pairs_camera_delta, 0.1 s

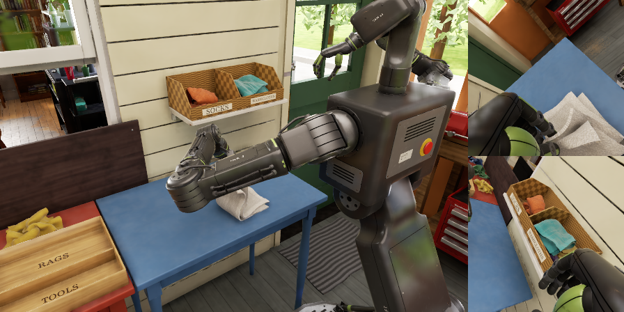R 352 -311 1244, -19 86 48, -96 -26 9, 28, tips 15 25 124, 21 68 125, 4 68 125, -12 68 121, -27 70 109. L 2 89 1149, -6 87 48, -82 23 -53, 0, tips 17 -38 125, 24 -54 126, 3 -49 125, -13 -47 122, -27 -49 109. Base. Camera 1536, -2 -89 -46

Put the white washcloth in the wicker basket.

R: position x=+0 y=+0 z=+0 rotation rx=+0.0 ry=+0.0 rz=+0.1 grip=+1 thumb thumb_x=+0 thumb_y=+0 thumb_z=+0 middle middle_x=+0 middle_y=+1 middle_z=+0 ring ring_x=+0 ring_y=+0 ring_z=+0 little little_x=+0 little_y=+0 little_z=+0 | L: position x=+15 y=+2 z=+14 rotation rx=-2.2 ry=-2.3 rz=+2.3 thumb thumb_x=+2 thumb_y=-35 thumb_z=-18 index index_x=-5 index_y=+20 index_z=-9 middle middle_x=+2 middle_y=+7 middle_z=-4 ring ring_x=+0 ring_y=+0 ring_z=+0 little little_x=+0 little_y=+0 little_z=+0 | base forward=+0 left=+0 turn_left=+0.0
